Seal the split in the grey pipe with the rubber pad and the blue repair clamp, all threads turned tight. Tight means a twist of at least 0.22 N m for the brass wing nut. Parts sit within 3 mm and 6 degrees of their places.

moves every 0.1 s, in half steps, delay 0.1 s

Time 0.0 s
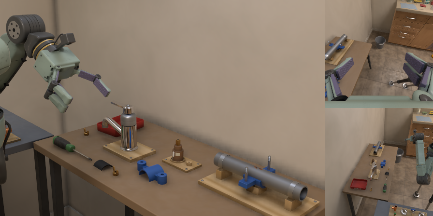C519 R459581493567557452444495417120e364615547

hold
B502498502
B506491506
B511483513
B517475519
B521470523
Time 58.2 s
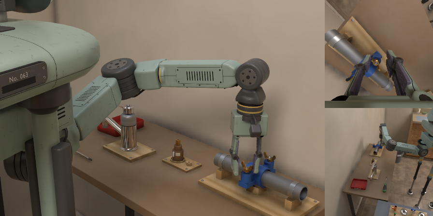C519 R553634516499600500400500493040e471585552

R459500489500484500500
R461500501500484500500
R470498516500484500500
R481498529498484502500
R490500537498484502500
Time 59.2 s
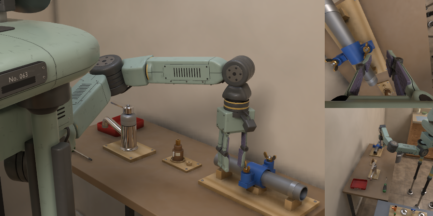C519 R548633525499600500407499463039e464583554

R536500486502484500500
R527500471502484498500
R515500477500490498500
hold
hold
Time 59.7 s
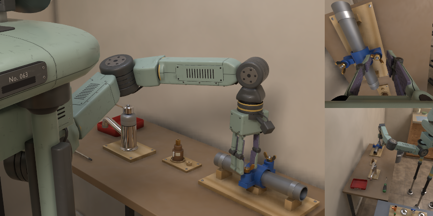C519 R555633521499600500412499453039e470583551

hold
hold
R506500483500494500500
R512500466500486500500
R501500459500484500500
R484500464500484500500
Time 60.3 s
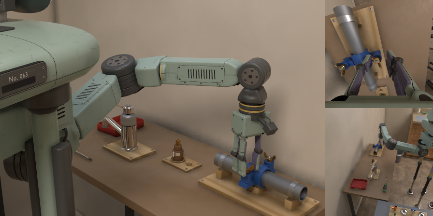C519 R556634517500600500415500448040e473582550

R470500471500484500500
R464500480500484500500
R466498498498484500500
R470498516498482502500
R473500527500482502500
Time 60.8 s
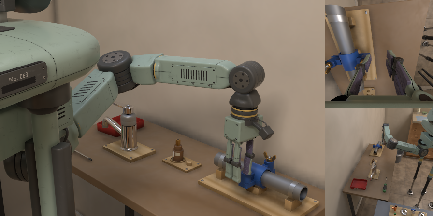C519 R548633512500600500424500435040e466580552

R479500530500484500500
R496500534500484500500
R515500534500484500500
R528500531500482500500
R536500524500482500500
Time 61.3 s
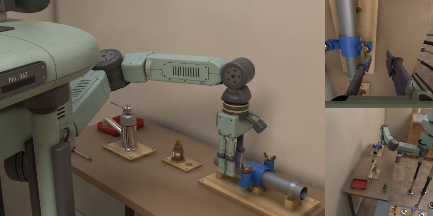C519 R547633520500600500435500424039e463580553

R540500505500484500500
R540500486500484500500
R538500476502484500500
R533500471502484498500
R519500463500484498500
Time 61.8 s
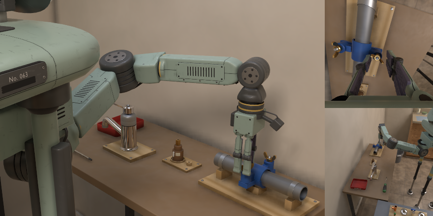C519 R557634519499600500448499415040e473579549

R501500459500484500500
R488500460500484500500
R479500467498484500500
R469500483498484500500
R465500500500484500500
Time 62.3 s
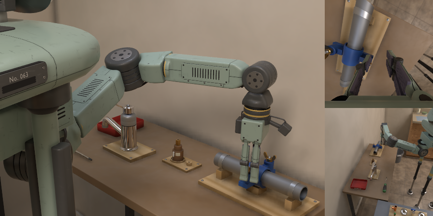C519 R555634510499600500461499408040e473577548

R465500511500484500500
R467498517500484500500
R481498529500484500500
R498500536500484502500
R510502539500482502500
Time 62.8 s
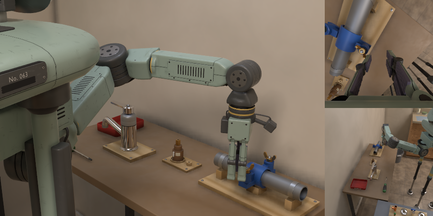C519 R548633514500600500476500403039e465575551

R518502537500482500500
R531500525500484500500
R541500507500484500500
R546500496502484500500
R540500495502486498500
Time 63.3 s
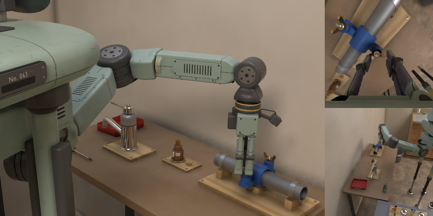C519 R555634521499600499492499400039e471576548

R510506502500492498500
R479510512500496498500
R475508511
R489502504
hold
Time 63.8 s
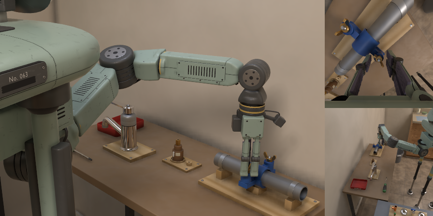C519 R555635522500600500497500400039e469576549

R500500500500500500467
hold
hold
hold
hold
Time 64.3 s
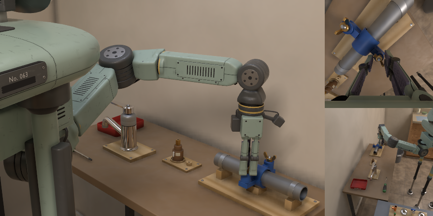C519 R555635521500600500497500400022e469576549

hold
hold
hold
hold
hold
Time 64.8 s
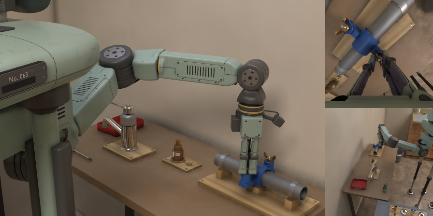C519 R555635522500600500498500400016e469576549

R500500500500542502500
R500500500500584502500
R500500500500600500500
R500500500498598500500
R500500500498598500500
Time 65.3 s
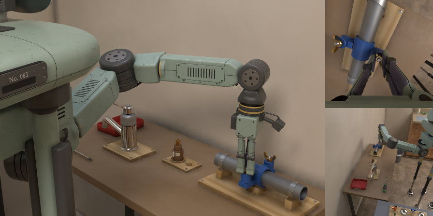C519 R556635522500600500443500418015e470580551

R500500500500594500500
R500500500500558500500
R500500500500522502500
hold
hold
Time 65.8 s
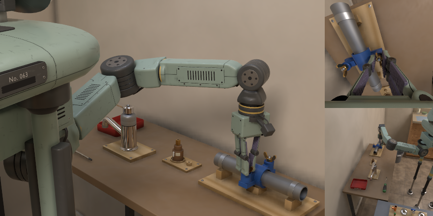C519 R556635522500600500410500457016e471583551

R500498500500504502520
R500496500
hold
hold
hold
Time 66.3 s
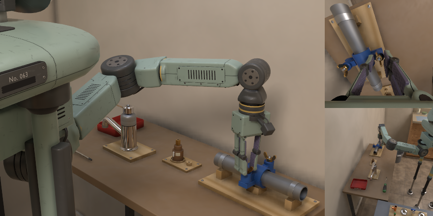C519 R556635522499600500409499458034e471583551

hold
hold
hold
R500476500
R496454499500500498512
R487442495504500491500
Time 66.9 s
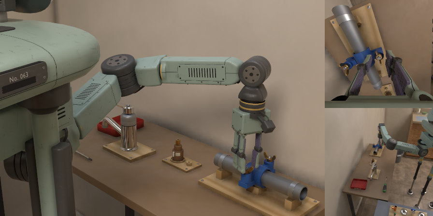C519 R555630522500600500409500459037e471581550

R476446490506500483524
R466456486509500479500
R464470486509500477524
R466476486509500477500
R466478486509500477517
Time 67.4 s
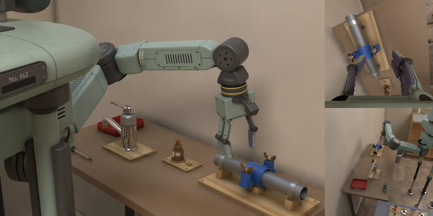C519 R547619518519598508411520460074e456574554

R468480487509500479500e454510514
R472484490506500483512e469530518
R479488493503500486500e477524513
R487490495504500491500e482508506
R495494497e494500501
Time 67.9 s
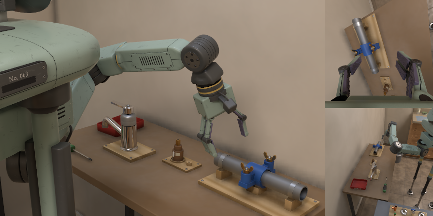C519 R540615516534593514415537461089e447578557

Re498498500
R500500500
hold
hold
hold
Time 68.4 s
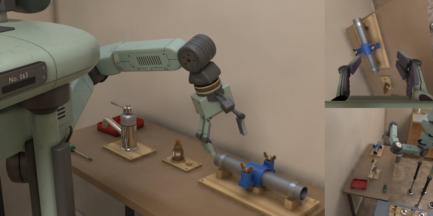C519 R540614516534593514415537462089e447577557

hold
hold
hold
hold
hold
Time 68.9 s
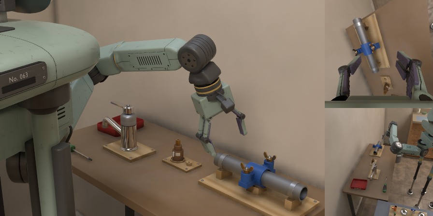C519 R540614516534593514415537462089e447577557

done
